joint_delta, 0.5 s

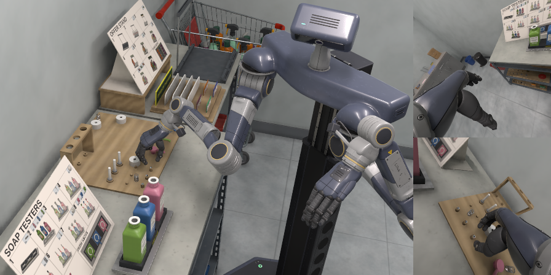R joints -25 58 105 115 -19 -82 -77, 379 -405 62, 0 0 -100, 94 -34 0, 31, tips 15 24 124, 24 69 125, 6 70 125, -10 40 66, -21 39 59. L joints 79 81 -30 116 87 -116 26, 349 351 381, 0 0 -100, -100 0 0, 96, tips 15 12 123, 21 -106 124, 4 -106 125, -13 -107 122, -28 -104 102. Torso joints 635. Base. Camera 1238 943 1286, -52 -63 -57, -80 60 6

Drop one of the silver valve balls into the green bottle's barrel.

R487470545464546541490484t500507500i500489500m500490500r500500500l500500500 B500500500
